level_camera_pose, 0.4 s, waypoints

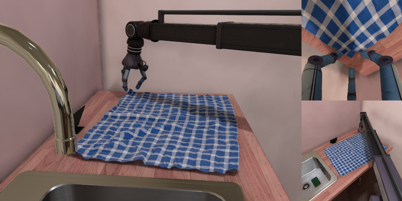R -94 322 1239, -15 98 14, -98 -14 -14, 51, tips 0 -34 147, 29 17 147, -29 17 147. Camera 369, 0 30 95, 100 1 0
R476580560485598514402486486051t500500500i500500500m500500500

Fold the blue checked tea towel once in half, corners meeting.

R476587560485598514402487486052
